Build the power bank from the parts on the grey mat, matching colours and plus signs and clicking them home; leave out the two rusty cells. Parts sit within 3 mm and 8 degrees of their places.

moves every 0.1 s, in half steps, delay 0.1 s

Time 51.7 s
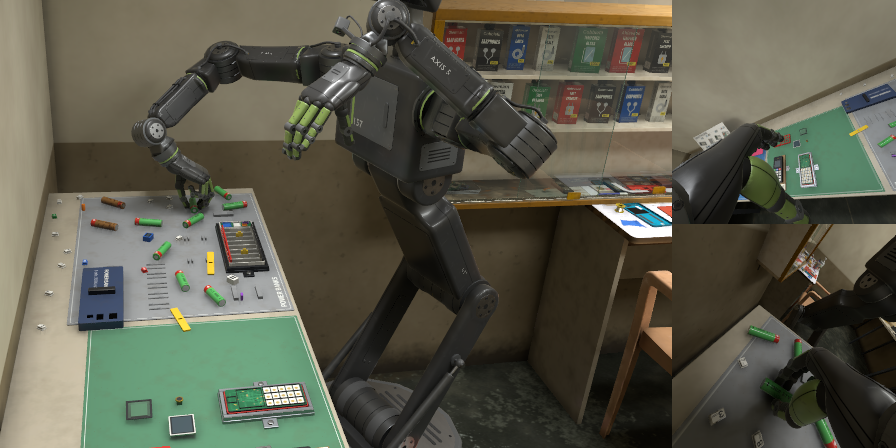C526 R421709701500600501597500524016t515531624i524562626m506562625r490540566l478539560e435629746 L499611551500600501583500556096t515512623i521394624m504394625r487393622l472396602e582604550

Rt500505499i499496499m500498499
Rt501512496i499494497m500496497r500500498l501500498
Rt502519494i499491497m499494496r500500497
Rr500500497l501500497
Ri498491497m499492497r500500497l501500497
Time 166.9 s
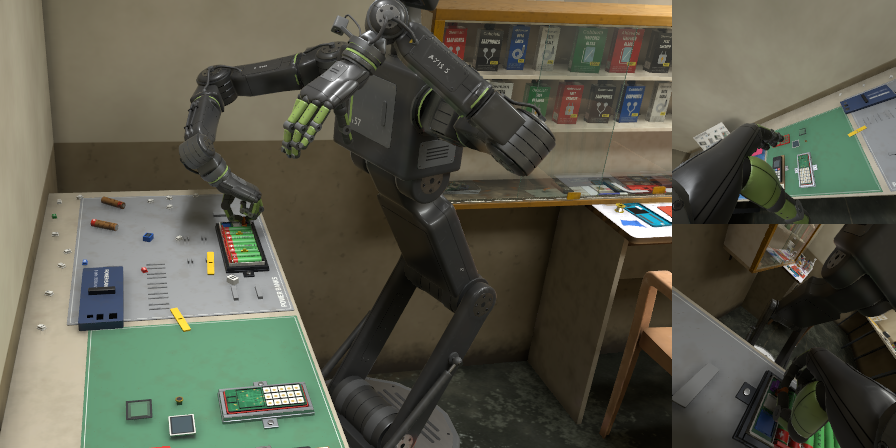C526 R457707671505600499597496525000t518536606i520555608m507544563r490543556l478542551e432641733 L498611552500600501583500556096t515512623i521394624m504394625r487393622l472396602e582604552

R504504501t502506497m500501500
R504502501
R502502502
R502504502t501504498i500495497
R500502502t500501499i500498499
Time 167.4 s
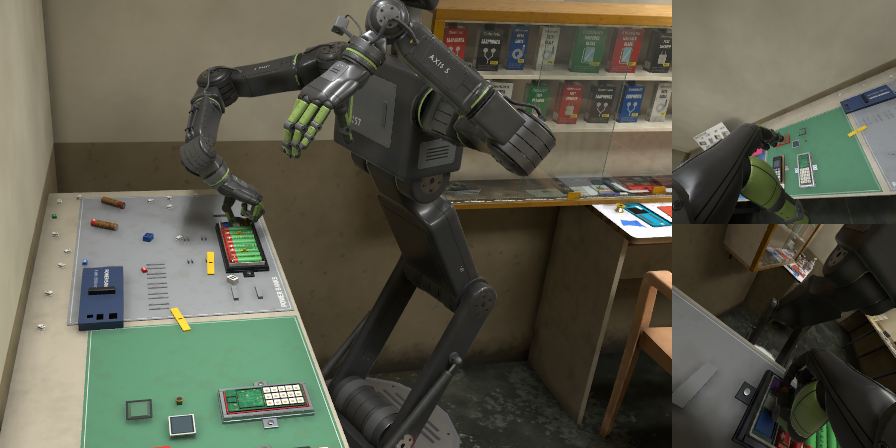C526 R458708671505600499597496525000t519536606i520555608m507545563r490543556l478542551e432642733 L498611552500600501583500556096t515512623i521394624m504394625r487393622l472396602e582604552

Rt499499500i500501500
R498498502t499497501i500504501
Rt500495501i500505500
R500498502t500494502i499508500m500499505r500498504l500499504
R502496502t500499500i499505499m500498507l500499503
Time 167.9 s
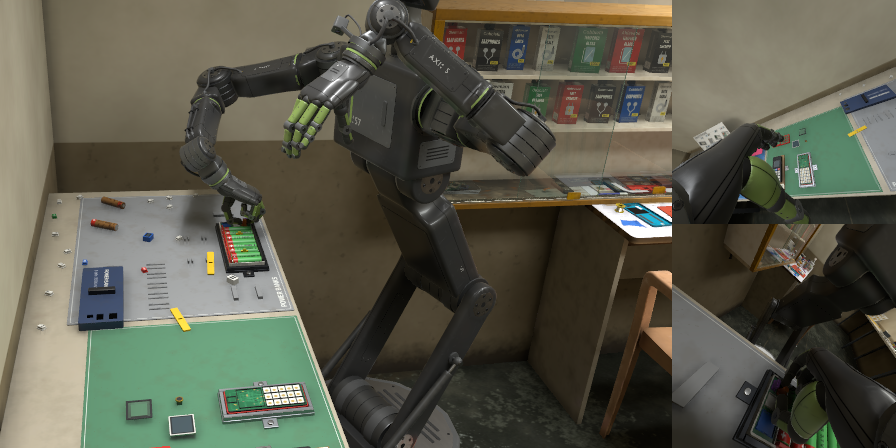C526 R458709671505600499597496525006t518531607i519559608m507545563r490543556l478542551e432642733 L498611552500600501583500556096t515512623i521394624m504394625r487393622l472396602e582604552

R502490502i499502500m500498507r500498507l501498506
R500484502m499500506r500500504l500499503
R500482502r500500504l500500503
R500484502t499504500i500496500m500500503r500499504l501500503
R500486502t500503499i500497499m500500501r500499502
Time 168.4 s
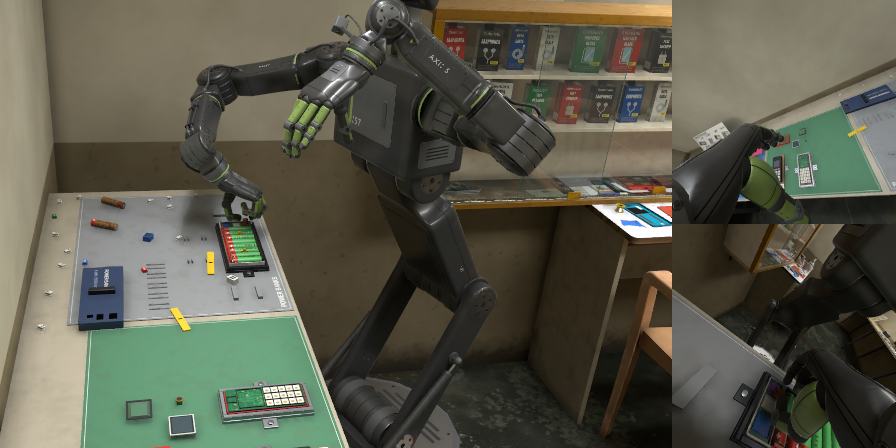C526 R458706671505600499597496526007t518531607i518563608m506544573r490541564l478540557e432641734 L498611552500600501583500556096t515512623i521394624m504394625r487393622l472396602e582604552

R500490502t500503500i500497500m500500501r500500502
Rt500500499i500498499r499500500
Rt500501500i500499500
Rt500500499i500498499
Rt500499500i500499500
Rt500501499i500497499r501500499
R502500502499500504500t500504501i501495501r501500500
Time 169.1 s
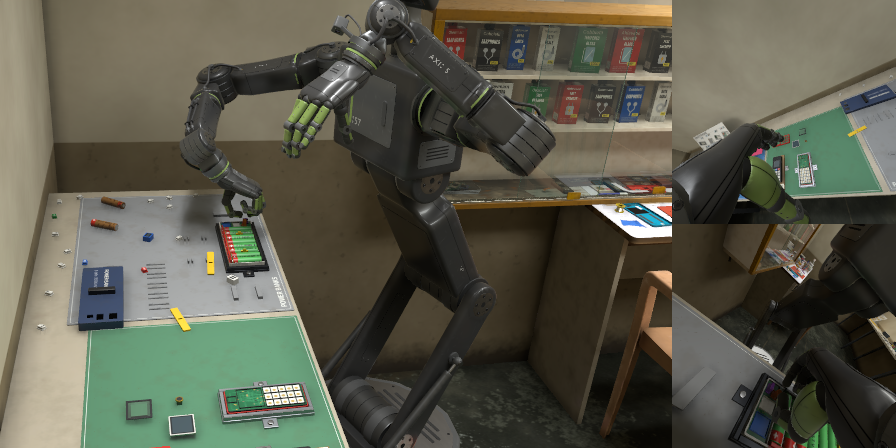C526 R458704671505600499597496525002t518534606i518559608m506543574r490540566l479539559e432641734 L498611552500600501583500556096t515512623i521394624m504394625r487393622l472396602e582604552

R502500502500500510500
R502502502i501495500
Rt500502500i500496499
R500504502t500503500
R500504502t500504500
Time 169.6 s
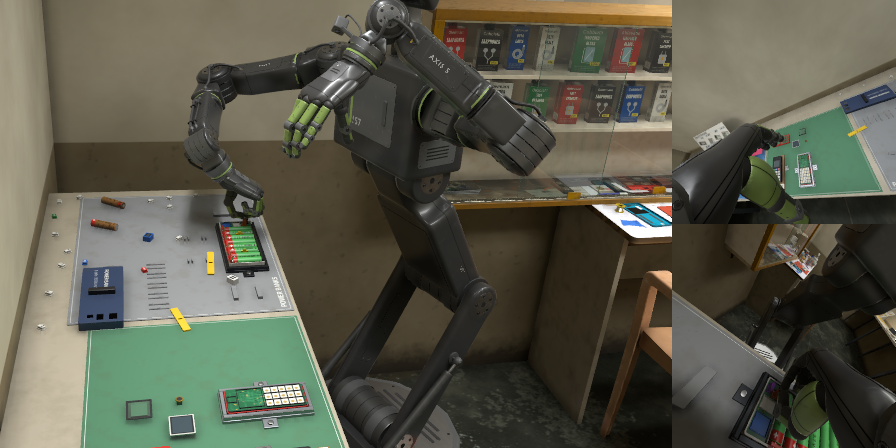C526 R458705671500600499597500525000t518539607i519552608m506544574r491540566l479540559e432640734 L498611552500600501583500556096t515512623i521394624m504394625r487393622l472396602e582604552

R500506502t500502500i500499500
R500506502t500502498i500497498m500500499r500500499l500500499
R499508504t500503497i501495497m500500497r500500498l500500498
R497512507t501505497i501493497r500500497l500500497
R498514509m500500497r500500497
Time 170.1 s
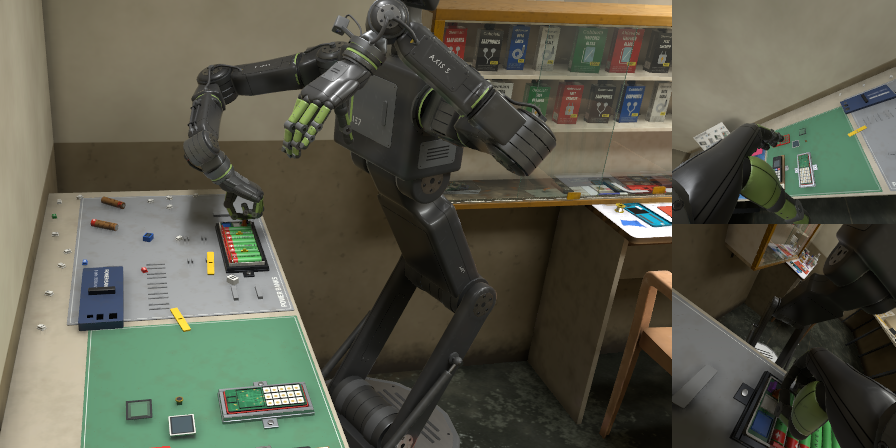C526 R458706671500600499597500525000t517540605i519551606m506544572r491540564l479540558e432641734 L498611552499600501583500556096t515512623i521394624m504394625r487393622l472396602e582604552

R496516509m500500497r500500497l501500498
R496516509m500500497r500500497l501501498
Rm500500497l500501498
Rm500500497r499500497l500500498
Rm500500497l500500498
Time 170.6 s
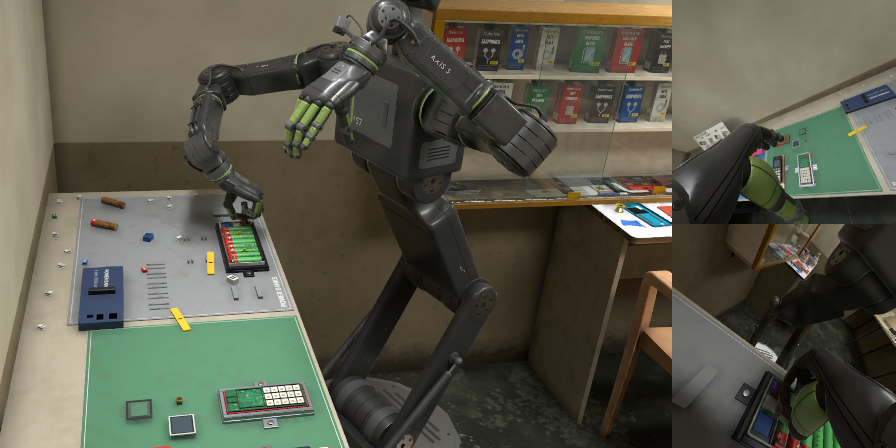C526 R458706672500600499597500525000t517540605i519551606m506544567r491540560l479540554e432641734 L499611552499600501583500556096t515512623i521394624m504394625r487393622l472396602e582604552

hold
R499510504m500501497r500501498l500501498
R500504502i501495499m500500498r500501499
R500498500t501502499i500499499m500500501r500501501l500500501
R502490500t500497501i499506501m500499505r500500506e497490495
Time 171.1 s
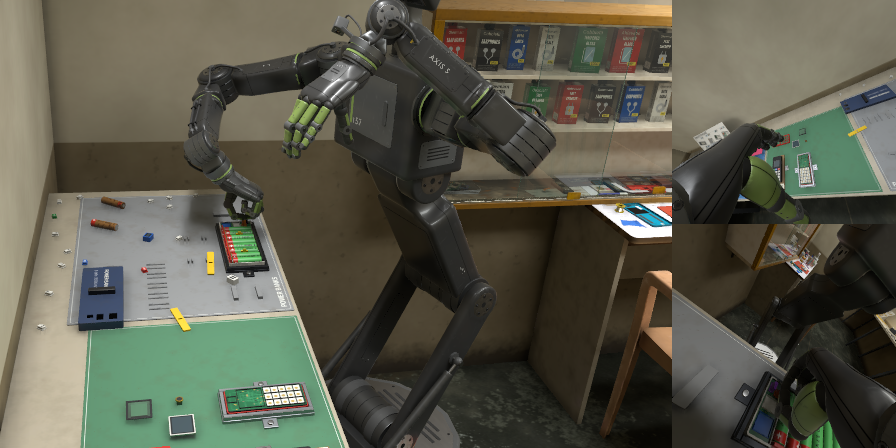C526 R458706672500600499597500525000t517540605i520551606m506544563r490541557l478541552e432641734 L498611552500600501583500556096t515512623i521394624m504394625r487393622l472396602e581604552

R502480500t500492502i498510501m500499506r500499505l501498506
R500474500500502500500t500494501i499508501m500500504r500500503l500499503
R494474499500510500500t499486501i498514501m500500502r500500502
R483476496500518500500m500500502r500500502l500500502
R470486492500532500500i499508500m500500505r500500502l501499503
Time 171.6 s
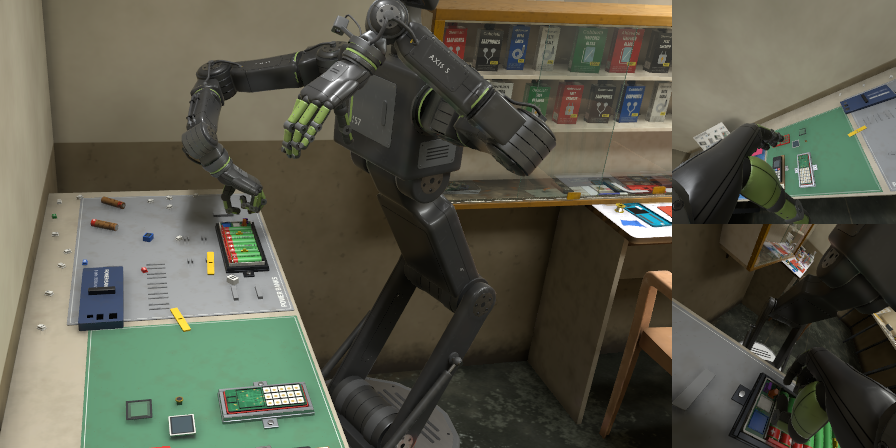C526 R456701671500600500598500521011t517528607i517565608m506543570r490540563l478540556e431638734 L498611552499600501583500556096t515512623i521394624m504394625r487393622l472396602e582604552

R457494489500544500500t500497499r500500502
R444500486500558500500r500500502
R434498480500568500500
R428498479500574500500e506492525
R425498477498578500500e506490525
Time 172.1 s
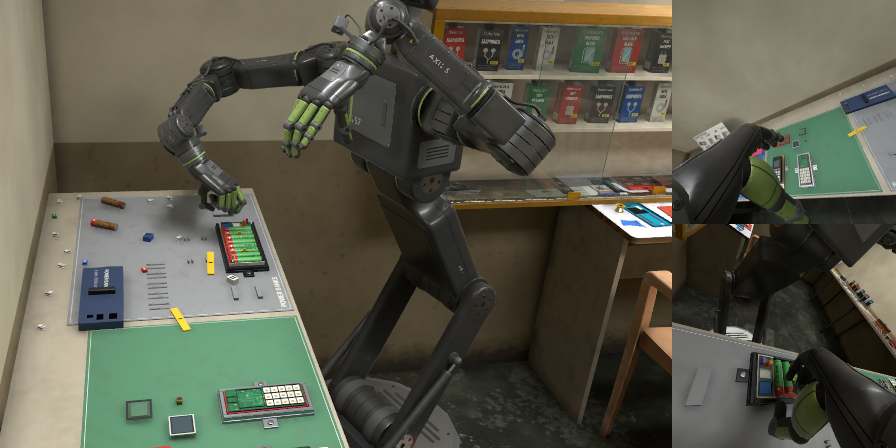C526 R442700666501600500595499470018t517523606i517570608m506543574r490540566l479539559e433637740 L498611552500600501583500556096t515512623i521394624m504394625r487393622l472396602e582604552

R425500477500580502500e505492521
R425500475500580502500
R425498475498578502500
R425498477498578502500
R427498477500576502500
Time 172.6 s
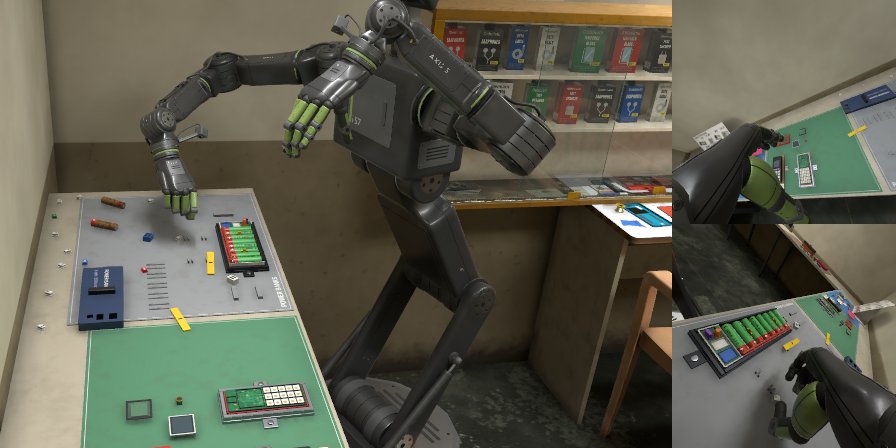C526 R421700659500600500550500413018t517523606i517570608m506543574r490540566l479539559e434636746 L498611552500600501583500556096t515512623i521394624m504394625r487393622l472396602e582604552

R432498478500572500500e498490498
R442498480498562500500e494488491
R453500484498552502500
R467506489500538502500
R478512493500524502500
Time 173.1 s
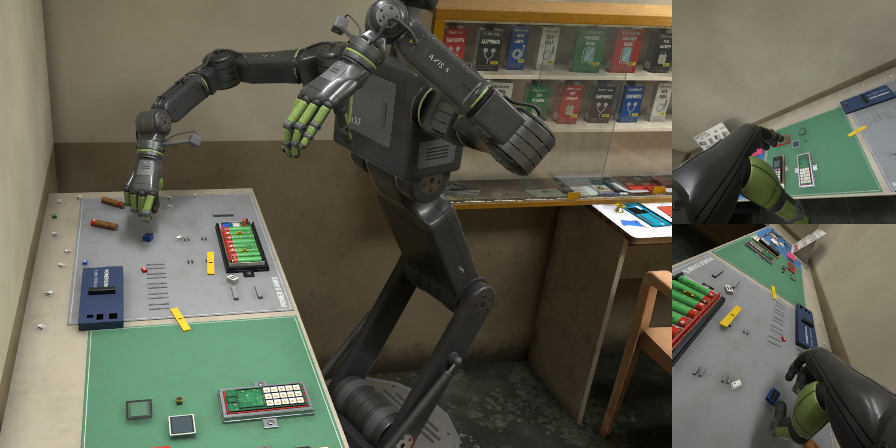C526 R405700654501600500493500400018t517523606i517570608m506543574r490540566l479539559e433633745 L498611552500600501583500556096t515512623i521394624m504394625r487393622l472396602e582604552

R489510496500512502500
hold
hold
hold
hold
R506512501500504500500
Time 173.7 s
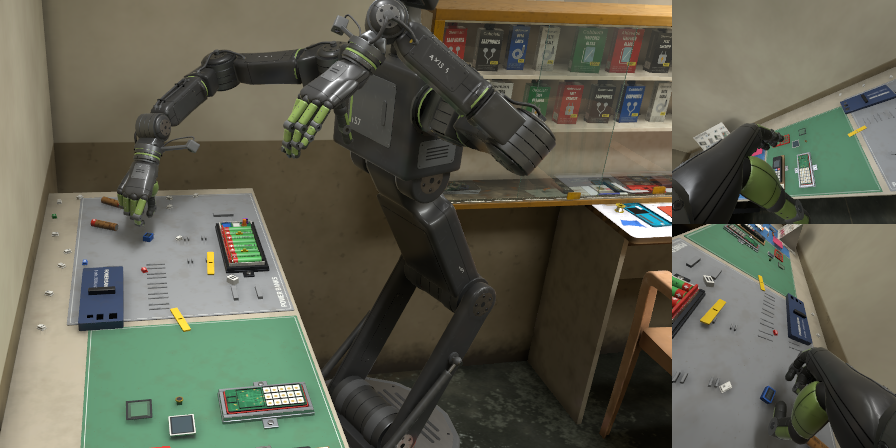C526 R402702653500600500486500401018t517523606i517570608m506543574r490540566l479539559e433634744 L498611552500600501583500556096t515512623i521394624m504394625r487393622l472396602e582604552

R508526498500508500500
R508534498500506500500
R502532500
R500528502
R500518502
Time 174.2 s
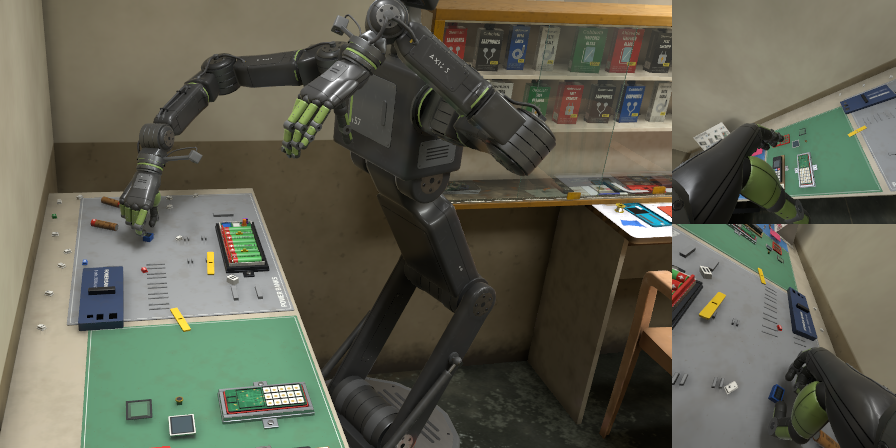C526 R403709652500600500482500402018t517523606i517570608m506543574r490540566l479539559e433637743 L498611552500600501583500556096t515512623i521394624m504394625r487393622l472396602e582604552

R502510502
Rt501504501i501495500
hold
Rt500504500i500495500
Rt500503500i500495500
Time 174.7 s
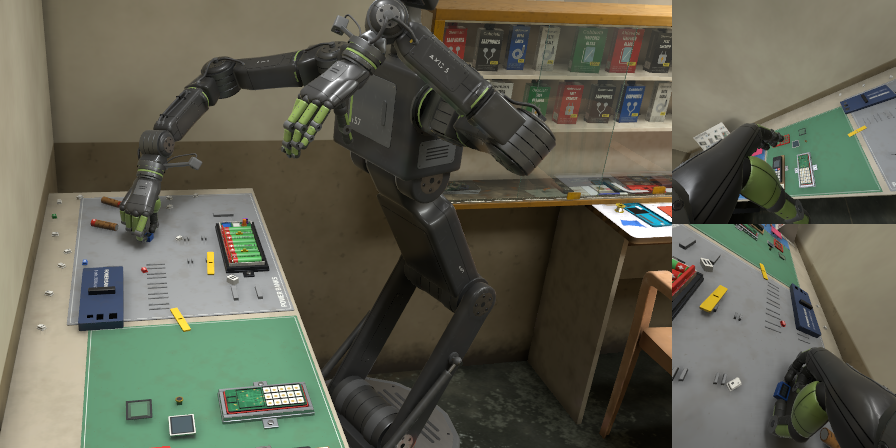C526 R403712653500600500482500402014t518526607i518567608m506543574r490540566l479539559e433638742 L498611552500600501583500556096t515512623i521394624m504394625r487393622l472396602e582604552

Ri501495500
Rt500502500i501495500
Rt500499499i500499499
Rt500501498i500498498m500500499r500500499l500501499
Rt500504497i500496497m500500497r500500497l500500498
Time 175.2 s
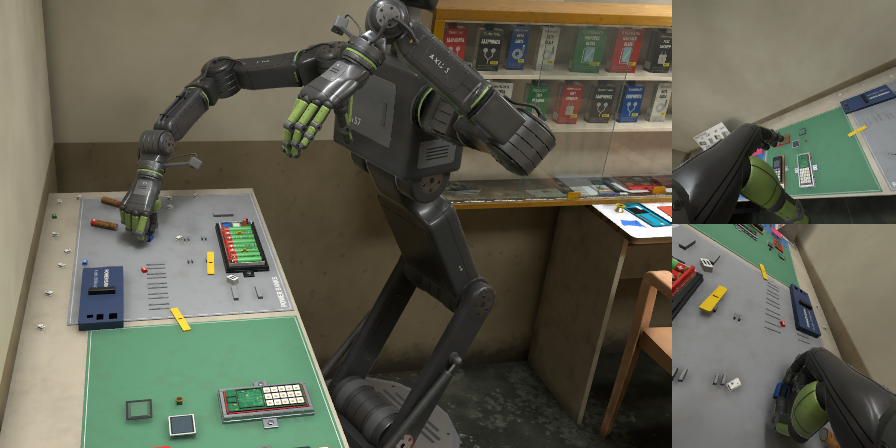C526 R403712652500600500482500402009t517528607i518562608m506543574r490540566l479539559e433638742 L498611552500600501583500556096t515512623i521394624m504394625r487393622l472396602e582604552

Rt501506498i501495498l501500497
Ri501494498m500500497r500500497l501500497
Rt500505498i501493497m500500497r500500497
Rm500500497r500500497l500500498
Rm500500497r500500497l500500498
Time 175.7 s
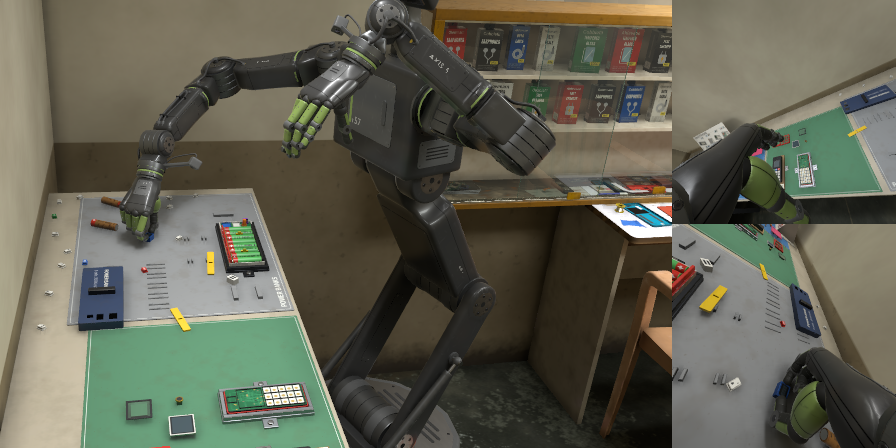C526 R403712653500600500482500402008t518530606i518562608m507543570r490540562l479539556e433638742 L498611552500600501583500556096t515512623i521394624m504394625r487393622l472396602e582604552

hold
R502494502m500500497r500501497l500501498
R502470502
R500444502m500500497l500501498
R500430502r499501498e496468509
